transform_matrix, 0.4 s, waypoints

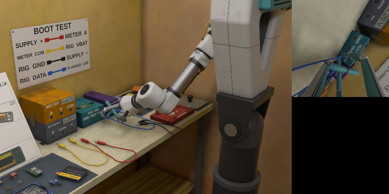R 685 -220 31, 84 -2 -54, 54 -2 84, 36, tips 0 53 154, 10 -1 198, -10 0 198. Base. Camera -296 766 646, 57 -74 -36, -79 -62 1
matrix: 0.031 0.542 0.840 0.685 1.000 -0.019 -0.024 -0.220 0.003 0.840 -0.542 0.031; gripper: 0.036; thumb: 0.000 0.053 0.154; index: 0.010 -0.001 0.198; middle: -0.010 0.000 0.198
base: 0.000 0.000 0.000

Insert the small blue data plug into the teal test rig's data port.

matrix: 0.031 0.535 0.844 0.695 1.000 -0.018 -0.025 -0.220 0.002 0.845 -0.535 0.031; gripper: 0.039; index: -0.012 -0.004 0.190; middle: 0.012 -0.004 0.190
base: 0.000 0.001 0.000
